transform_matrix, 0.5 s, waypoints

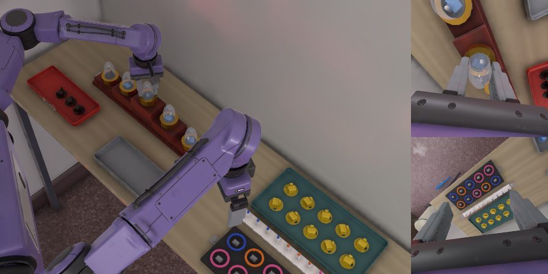R 520 -212 415, 0 0 -100, 0 100 0, 94. L 518 367 126, 0 0 -100, -98 17 0, 35. Base. Camera 260 -685 1323, 24 55 -80, 94 -35 5
right matrix: -1.000 0.001 0.002 0.520 0.001 1.000 0.000 -0.212 -0.002 0.000 -1.000 0.415; gripper: 0.094
left matrix: -0.173 -0.985 0.001 0.518 -0.985 0.173 0.002 0.367 -0.002 -0.001 -1.000 0.126; gripper: 0.035
base: 0.000 0.000 0.000

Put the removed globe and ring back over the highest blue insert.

right matrix: -1.000 0.002 0.002 0.520 0.002 1.000 -0.001 -0.212 -0.002 -0.001 -1.000 0.415
left matrix: -0.172 -0.985 0.002 0.518 -0.985 0.172 -0.001 0.367 0.001 -0.002 -1.000 0.122; gripper: 0.061
